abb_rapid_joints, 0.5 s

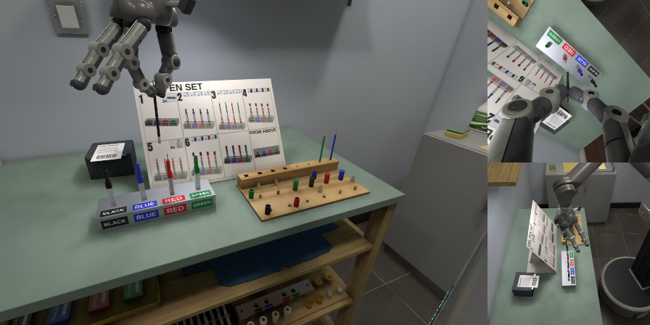R joints 35 50 59 83 -65 85 -109, 675 23 295, -3 5 -100, -37 93 6, 0, tips 0 -13 177, 30 125 157, 0 9 177, -30 125 157. Torso joints 868. Camera 169 194 389, 69 -56 -46, -62 -79 3
MoveAbsJ [35.2,50.2,59.3,82.9,-65.2,85.3,-109.1], vmax, fine, tool0;
g_MoveTo 0.0;
Set_thumb [0.0,-13.5,176.7];
Set_index [30.3,124.6,156.8];
Set_middle [0.0,9.0,176.6];
Set_ring [-30.3,124.5,156.8];
Set_torso [868.0];

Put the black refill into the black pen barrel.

MoveAbsJ [22.0,54.9,56.9,75.1,-67.3,86.4,-102.6], vmax, fine, tool0;
Set_thumb [0.0,-2.0,171.9];
Set_index [30.3,124.7,156.7];
Set_middle [0.0,-6.7,168.8];
Set_ring [-30.3,125.2,157.4];
